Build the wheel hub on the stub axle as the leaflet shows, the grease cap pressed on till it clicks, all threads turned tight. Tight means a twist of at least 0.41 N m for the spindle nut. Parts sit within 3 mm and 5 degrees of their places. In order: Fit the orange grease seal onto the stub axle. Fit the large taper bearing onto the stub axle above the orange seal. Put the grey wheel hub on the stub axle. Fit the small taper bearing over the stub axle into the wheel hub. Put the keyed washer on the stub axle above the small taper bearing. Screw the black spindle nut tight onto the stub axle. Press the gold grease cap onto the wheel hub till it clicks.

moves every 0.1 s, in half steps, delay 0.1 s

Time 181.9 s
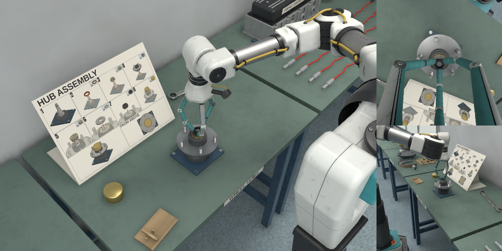C545 R509728470500600500414500449018t500485698i514507699m487508699e599648485

R500496498500658500500t500521492i470484486m528483486
R500496498500658500500t500522492i468483485m529482486
R500496498500660500500t500525490i465482482m532480483
R500498498500660500500e503524492
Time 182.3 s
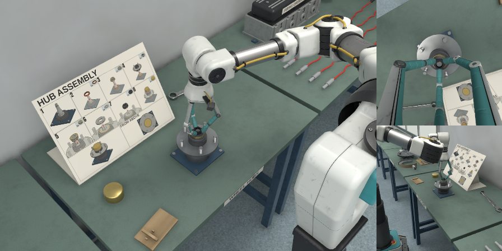C545 R509728470500600500410500543018t500485698i514507699m487508699e599652484

R500498498500660500500
R500496498500658500500t500521492i469484486m528483486
R500496498500658500500t500518493i473487488m524485489
R500496498500658500500t500521492i470485486m527483487
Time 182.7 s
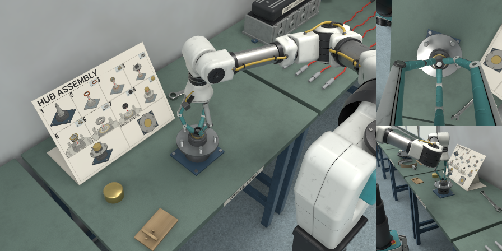C545 R509728470500600500475500597018t500484698i513507699m487508699e600657482

R500498498502658500500t500517494i475488489m523487490e503530488
R500496498502658500500
R500496498502652500500
R500498498500612500500
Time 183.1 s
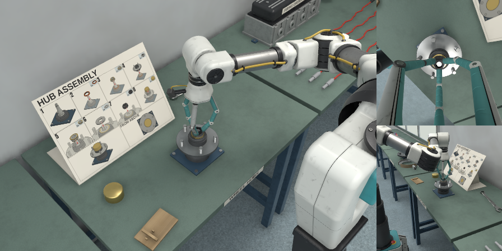C545 R509728470500600500548500588018t500484698i513507699m487508699e599662480

hold
Rt500519493i474487488m525486488
Rt500517494i475488490m523486490
hold
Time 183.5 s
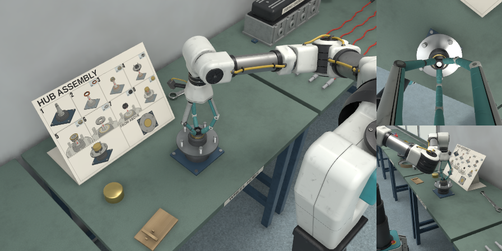C545 R509728470500600500570500571018t500484698i513508699m486508699e599664479

Rt500518494i474487489m525486489
Rt500509497i487493495m513493495
Rt500500499i500500501m501500500
Rt500499500i501500500m499501500
Rt500499500i501501500m499501500
Rt500499500i501501499m499501500
Rt500498500i502501500m498501500
Rt500497500i503502500m498501500
Ri503502500m498502500
